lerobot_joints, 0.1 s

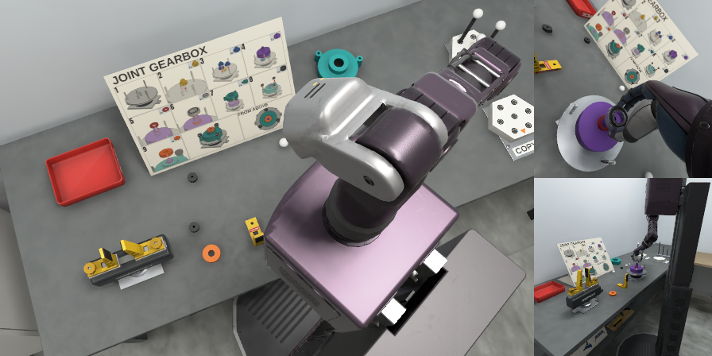R joints -3 65 -89 128 -41 -71 111, 155 -205 138, -1 2 -100, 100 -8 -1, 36, tips 13 13 104, 20 62 106, 5 62 105, -9 34 48, -18 34 43. Torso joints 925. Base. Camera 25 157 1207, 22 -23 -95, -73 -69 0
{"j1.pos": -3.0, "j2.pos": 65.1, "j3.pos": -88.5, "j4.pos": 128.2, "j5.pos": -40.6, "j6.pos": -70.7, "j7.pos": 110.7, "grip.pos": 44, "thumb_x.pos": 12.6, "thumb_y.pos": 13.5, "thumb_z.pos": 104.5, "index_x.pos": 19.9, "index_y.pos": 61.9, "index_z.pos": 105.6, "middle_x.pos": 5.2, "middle_y.pos": 61.9, "middle_z.pos": 105.2, "ring_x.pos": -8.7, "ring_y.pos": 34.5, "ring_z.pos": 47.6, "little_x.pos": -18.1, "little_y.pos": 34.4, "little_z.pos": 43.4, "t1.pos": 925.5, "forward.pos": 0.0, "left.pos": 0.0, "turn_left.pos": 0.0}

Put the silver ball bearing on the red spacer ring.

{"j1.pos": -3.1, "j2.pos": 64.2, "j3.pos": -88.1, "j4.pos": 124.9, "j5.pos": -41.5, "j6.pos": -68.0, "j7.pos": 113.0, "grip.pos": 26, "thumb_x.pos": 13.5, "thumb_y.pos": 26.1, "thumb_z.pos": 102.4, "index_x.pos": 19.1, "index_y.pos": 56.0, "index_z.pos": 104.7, "middle_x.pos": 5.2, "middle_y.pos": 56.1, "middle_z.pos": 103.5, "ring_x.pos": -8.8, "ring_y.pos": 34.6, "ring_z.pos": 47.3, "little_x.pos": -17.8, "little_y.pos": 34.4, "little_z.pos": 43.4, "t1.pos": 925.5, "forward.pos": 0.0, "left.pos": 0.0, "turn_left.pos": 0.0}
